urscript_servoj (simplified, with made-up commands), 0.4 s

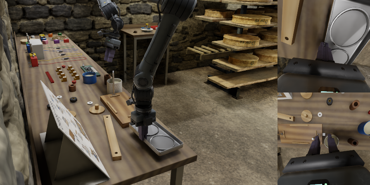R joints 74 28 -116 122 -57 -47 -29, 326 -78 243, 30 14 -95, 41 -91 0, 28. L joints 52 66 -123 90 -22 -15 -142, 242 460 54, 0 1 -100, -95 -32 0, 3. Torso joints 731. Base. Camera 457 1302 653, -20 -89 -41, -98 22 1
right: servoj([1.2878, 0.4919, -2.0237, 2.1354, -1.0001, -0.8167, -0.5144])
right: rq_move(180)
left: servoj([0.9124, 1.1462, -2.1426, 1.5622, -0.3838, -0.2542, -2.4801])
left: rq_move(248)
set_torso([0.731])
set_base([0.000, 0.000, 0.0000])

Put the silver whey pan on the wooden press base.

right: servoj([1.2874, 0.4913, -2.0239, 2.1344, -0.9998, -0.8168, -0.5148])
left: servoj([1.0896, 1.3972, -2.0766, 1.8649, -0.6289, -0.3225, -2.4930])
left: rq_move(255)
set_base([0.000, 0.000, 0.0003])
